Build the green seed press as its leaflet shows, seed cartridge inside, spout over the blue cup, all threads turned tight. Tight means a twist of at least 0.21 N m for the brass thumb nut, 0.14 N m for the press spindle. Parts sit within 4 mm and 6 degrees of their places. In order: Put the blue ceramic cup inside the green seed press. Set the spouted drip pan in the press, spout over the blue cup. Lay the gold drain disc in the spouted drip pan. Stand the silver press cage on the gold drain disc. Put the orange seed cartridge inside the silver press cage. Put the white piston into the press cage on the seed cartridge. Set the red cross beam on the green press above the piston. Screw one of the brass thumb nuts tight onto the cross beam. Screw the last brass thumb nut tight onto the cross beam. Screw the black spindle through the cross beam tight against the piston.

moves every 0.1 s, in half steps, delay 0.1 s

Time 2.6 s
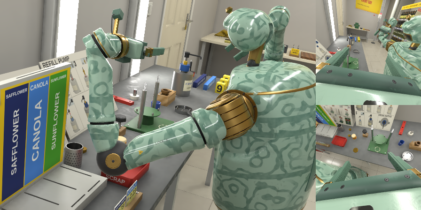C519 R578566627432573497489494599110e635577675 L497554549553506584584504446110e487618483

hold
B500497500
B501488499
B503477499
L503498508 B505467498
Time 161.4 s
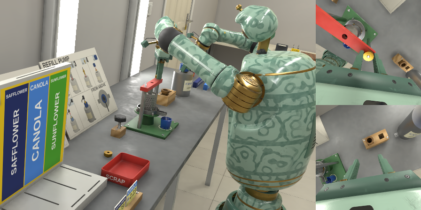C519 R547609719464591522552500586056e632570738 L515609671499600501487499599028e518556598

hold
hold
L500498500500510500500
L500498500500518500500
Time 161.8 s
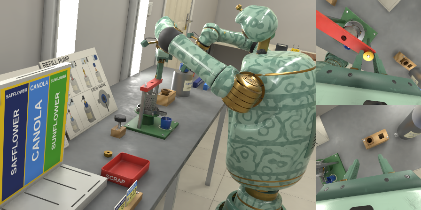C519 R547609719464591522552500586056e632570738 L515609671499600500494499600029e518556598

hold
hold
hold
L502498500502518501500
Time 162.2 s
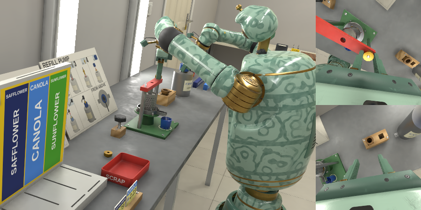C519 R547609719464591522552500586056e632570738 L515609671499600500500500600029e518556598

L502498500502530500500
L500500500500524500500
hold
L502500500
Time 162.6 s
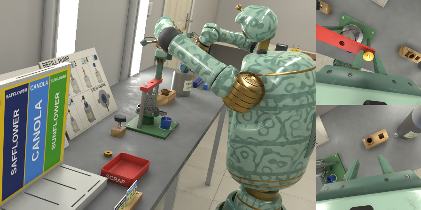C519 R547609719464591522552500586056e632570738 L515609671499600501515499599029e518556598

hold
L502500500500500500521
hold
hold
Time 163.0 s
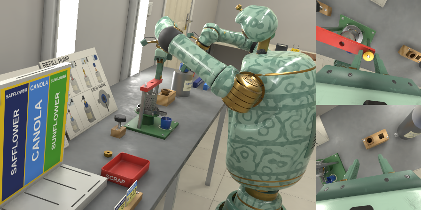C519 R547609719464591522552500586056e632570738 L515609671499600501515499599050e518556598

hold
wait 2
L500480498
L500462498
L497460495
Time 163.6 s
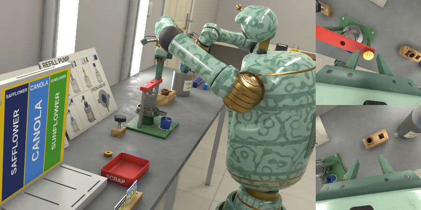C519 R547609719464591522552500586056e632570738 L515605671499600501515499599050e519554597

L491468488
L477478471
L462488454
L450498436
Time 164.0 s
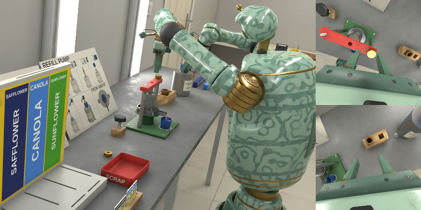C519 R547609720463591522552500586056e632570738 L510600665499600501515499599050e517551592

L444506427
L442512419
L443518417500502498500
L447524414
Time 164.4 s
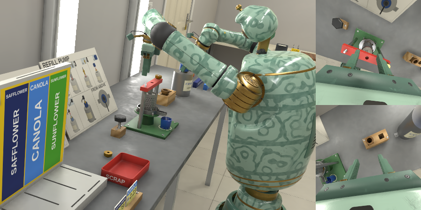C519 R547609719463591522551500586056e632570738 L497603648499600501516499599050e509551576

L450530413
L457534414
L461536413
L466542411498502500500
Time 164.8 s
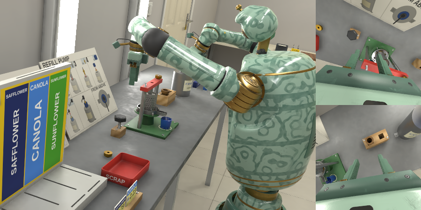C519 R547609719463591522551500586056e632570738 L487610630500600501516499599050e504555558

L475544411
L481546410
L487546411
L491548410500502498500
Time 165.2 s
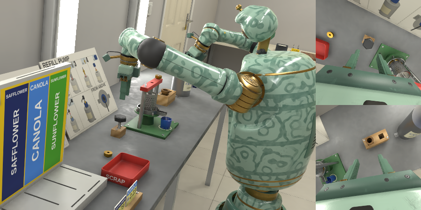C519 R547609719463591522551500586056e632570738 L482621611499600501517499599050e503561541

L495548409
L497548408
L497544408
L496544406
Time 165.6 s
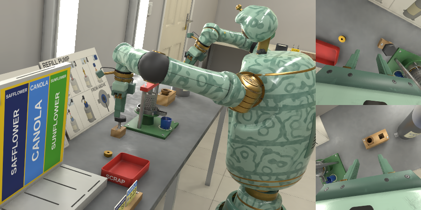C519 R547609719463591522551500586056e632570738 L480631591500600501518499598050e506567523

L494544407
L492542416
L490542424498502500500
L490540441
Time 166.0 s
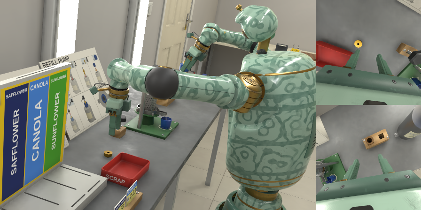C519 R547609719463591522552500586056e632570738 L478641572500600500518500598050e513573510

L492538457
L496534476
L500528492
L500518498
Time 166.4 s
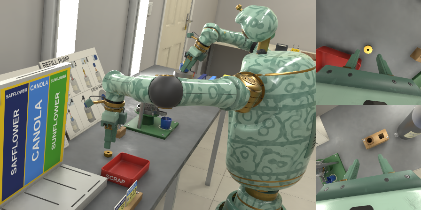C519 R547609719464591522552500586056e632570738 L477649566500600500519500598050e514576507

L500510500
hold
hold
hold
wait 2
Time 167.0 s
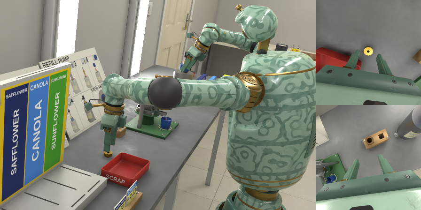C519 R547609719464591522552500586056e632570738 L477650566500600500519500598050e514577507

L500516500500498500500
L498532499
L498534499
L500524500e495504505
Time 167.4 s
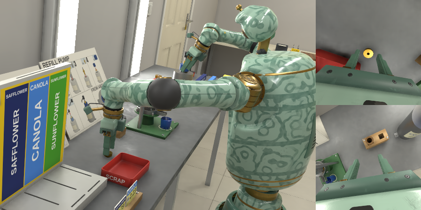C519 R547609719464591522552500586056e632570738 L476655566500600500518500598050e513579508

L502512500e499498502
hold
hold
L500500500500500500469
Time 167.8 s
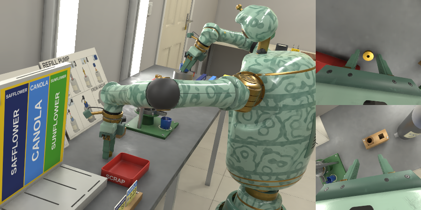C519 R547609719463591522552500586056e632570738 L476657566500600500518500598050e513578508

hold
hold
hold
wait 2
L502478500
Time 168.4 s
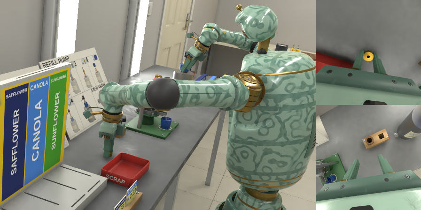C519 R547609719464591522552500586056e632570738 L476657567500600500518500598027e513579508

L500460502500498500500
L505454511500492500500
L508456527500484500500
L516454548500472500500
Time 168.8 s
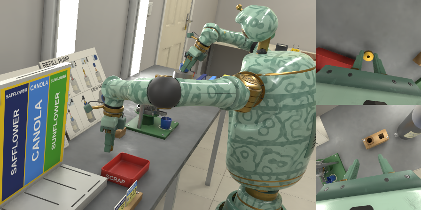C519 R547609719463591522552500586056e632570738 L477650568500600500514500599027e513576508

L522448567500460500500
L525442580500450500500
L526440584500442500500e471468560
L526438584500434500500
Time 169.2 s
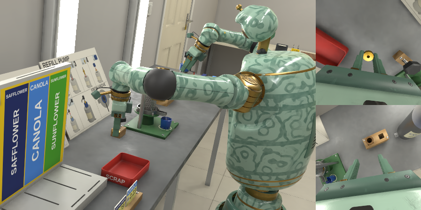C519 R547609719464591522552500586056e632570738 L482638583500600500482500598027e508571518

L528434584500428500500
L528434582500426500500
L526432582500424500500
L526432582500424500500
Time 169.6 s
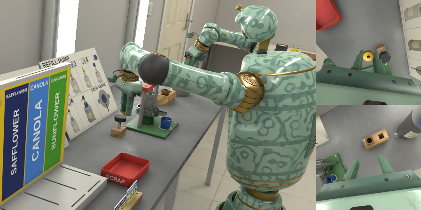C519 R547609719464591522552500586056e632570738 L488624601499600500434499575027e504564532

L525432580500426500500
L525430580500428500500
L527432580500432500500
L528436582500438500500
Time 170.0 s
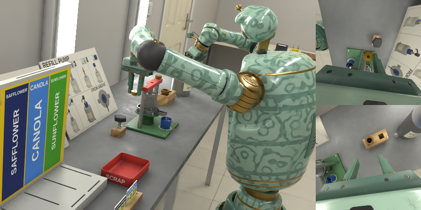C519 R547609719464591522552500586056e632570738 L493609619500600500404500529027e503558549

L525444580500448500500
L524462573500460502500
L523480562500472502500
L517498545500484500500
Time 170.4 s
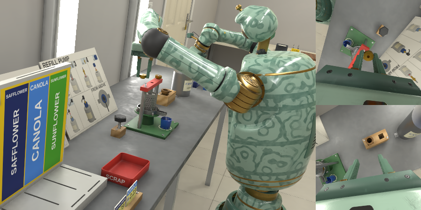C519 R547609719464591522552500586056e632570738 L499599635500600500400500494027e505553565

L511508528
L506508515502498501500
L504504507
hold
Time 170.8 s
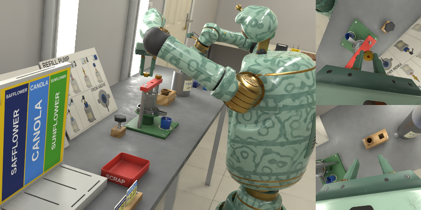C519 R547609719464591522552500586056e632570738 L501601641500600500401500489027e505554569

hold
hold
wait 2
L502500491500494500500
L502502483500486500500
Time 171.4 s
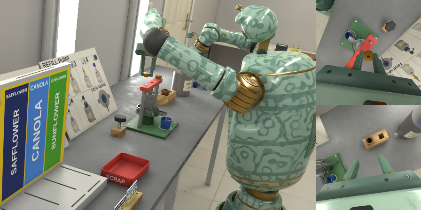C519 R547609719464591522552500586056e632570738 L501601641500600500401500488027e505555568

L503502477500482500500
L502502475500482500500
L503504477500484500500
L504506481500486500500
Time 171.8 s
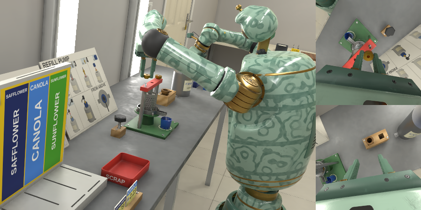C519 R547609719464591522552500586056e632570738 L502602636499600501403500476027e504556563

L503508487500490500500
L500508492500494500500
L501506496
hold
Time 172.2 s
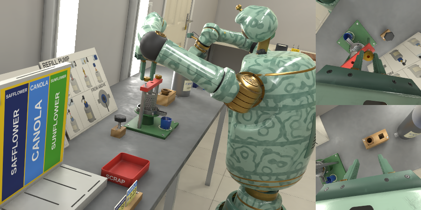C519 R547609719464591522552500586056e632570738 L502604634499600501405500470027e503557561

hold
hold
L500500500
L502504500
L501508498
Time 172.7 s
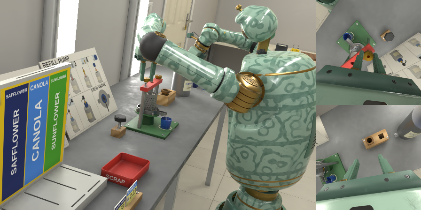C519 R547609719464591522552500586056e632570738 L502604634499600501405500470027e503557561

L501508498
L500508500
L502508500
L502508500
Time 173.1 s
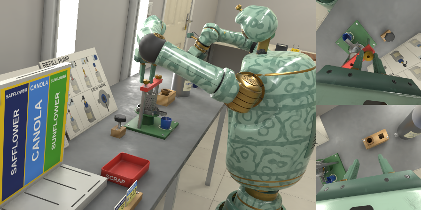C519 R547609719464591522552500586056e632570738 L502607634499600501405500470027e503559561

L501508498e501494498
L501508498e502494500
L502508500e498506500
L502510500
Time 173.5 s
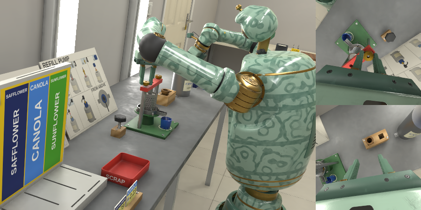C519 R547609719463590522552500586056e632570738 L502608634499600501405499470027e503558561

R500498500 L500500500500500500500
hold
hold
hold
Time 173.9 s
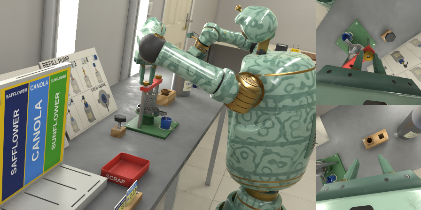C519 R547609719463591522552500586056e632570738 L502608634499600501405499470027e503559561

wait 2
L501498498498506500500
L501498498498518500500
L502498500500554500500
L502498500500594500500
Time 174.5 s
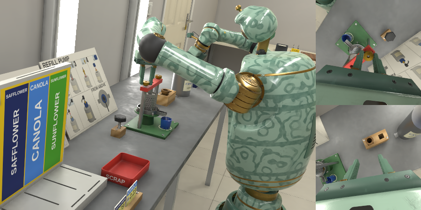C519 R547609720464591522552500586056e632570738 L502608634499600500402499480027e503558561

L502498500500612500500
L502498500500614500500
L502498500500614500500
L502498500500616500500
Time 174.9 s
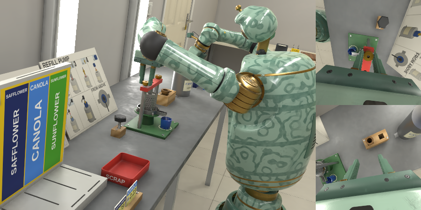C519 R547609719464591522552500586056e632570738 L502608634499600501418499558027e504556561

L502498500500616500500
L502498500500616500500
L502498500500616500500
L502498500500614498500
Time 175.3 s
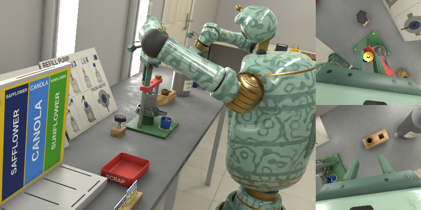C519 R547609719464591522552500586056e632570738 L502608634499600501492499600027e504554561

L502498500500616498500
L504500499500618500500
L504500499500616500500
L504500499500614500500
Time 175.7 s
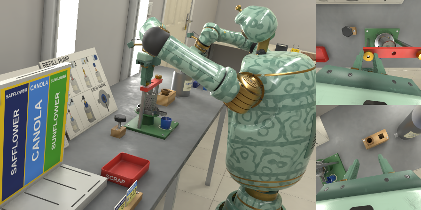C519 R547609719464591522552500586056e632570738 L502608634499600501571500571027e505552561

L504500499500614500500
L504500499500616498500
L504500499500616498500
L504500499500614500500
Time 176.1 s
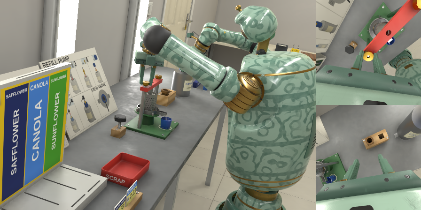C519 R547609719464591522552500586056e632570738 L502608634499600501600501493027e506551561

L504500499500616498500
L503500497500616498500
L503500497500616498500
L503500497500614498500
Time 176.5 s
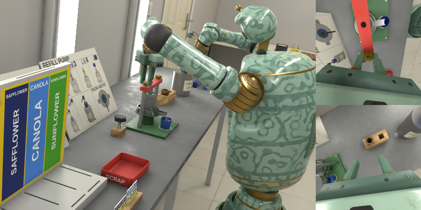C519 R547609720464591522552500586056e632570738 L502608634499600501560501420027e506550561

L503500497500616498500
L503500497500614498500
L501500498500614498500
L501500498498612499500
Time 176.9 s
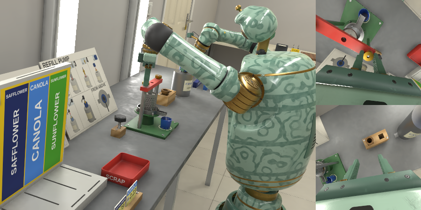C519 R547609720464591522552500586056e632570738 L502608634499600501478500402027e507549561

L501500498498584500500
L501500498500550500510
L502500500500514500509
L502498500500484500500
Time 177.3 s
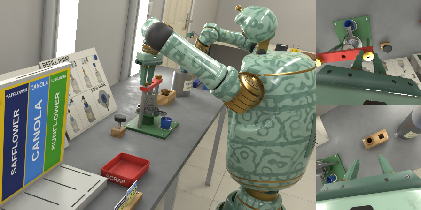C519 R547609719464591522552500586056e632570738 L502608634499600501432500427037e507549561

L500498500500442500500e502494501
L500498500500406500500
L502498500500390500500
L502500500500390500500
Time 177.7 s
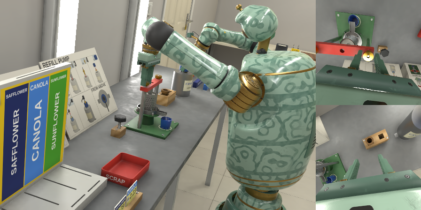C519 R547609719463591522552500586056e632570738 L502608634499600501476500403036e507549561

L500500500500390500500
L500498498498388500500
L501498498498386500500
L502500500500388502500
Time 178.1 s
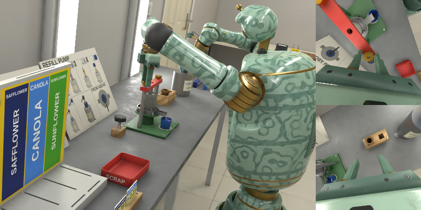C519 R547609719464591522552500586056e632570738 L502608634500600500555500417036e506550561

L500500500500390502500
L500498500500388500500
L502498500500388500500
L502500500500388502500
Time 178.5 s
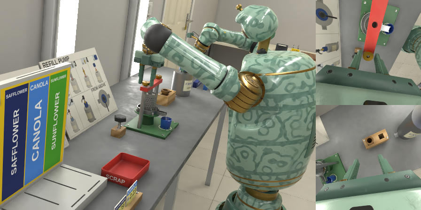C519 R547609719464591522552500586056e632570738 L502608634500600500599500484036e506551561

L502500500500388502500
L502498500500388500500
L500498500500388500500
L500500500500388500500
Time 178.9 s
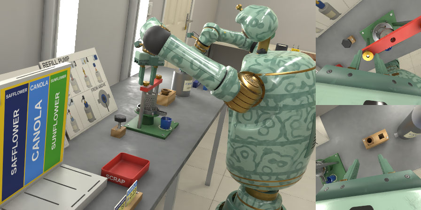C519 R547609719464591522552500586056e632570738 L502608634499600501578500563036e505552561

L501500498500388500500
L501498498498388500500
L500498500498390500500e500500502
L500500500500388502500
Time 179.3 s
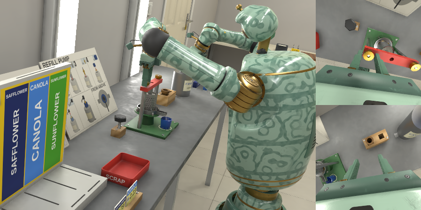C519 R547609719464591522552500586056e632570738 L502608634499600501506499600036e505554561

L502500500500388502500
L502500500500390500500
L500498500500390500500
L500498500500390500500
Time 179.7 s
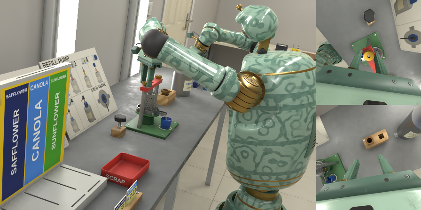C519 R547609719464591522552500586056e632570738 L502608634499600501430499572036e504555561

L501498498500388500500
L501500498500396500500
L502500500500434500500
hold
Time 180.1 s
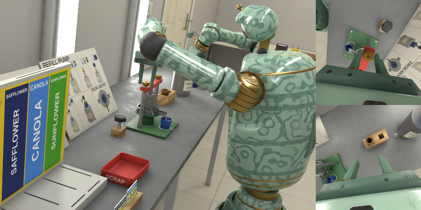C519 R547609719464591522552500586056e632570738 L502608634499600501400499503036e503558561

hold
hold
L502498500500506500485
L502498500500518500500
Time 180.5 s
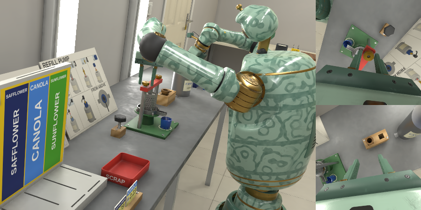C519 R547609719464591522552500586056e632570738 L502608634499600500400499499034e503558561

L502498500500558500500
L501498498500598500500
L501498498500616500500
L502498500500620500490
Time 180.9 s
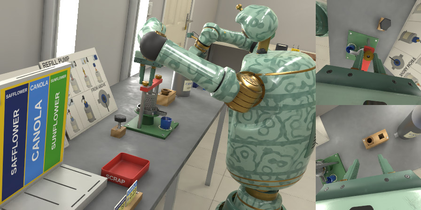C519 R547609720464591522552500586056e632569738 L502608634499600501413499549027e504556561

L502498500500618500500
L502498500500618500500
L502498500500618500500
L502498500500618500500
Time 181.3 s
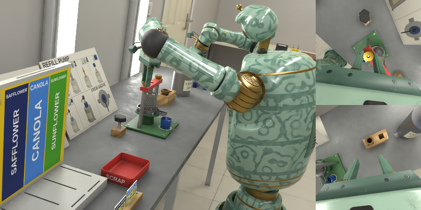C519 R547609719464591522552500586056e632570738 L502608634499600501482499598027e504554561

L502498500500620500500
L502498500500620498500
L502498500500620498500
L502498500500618500500
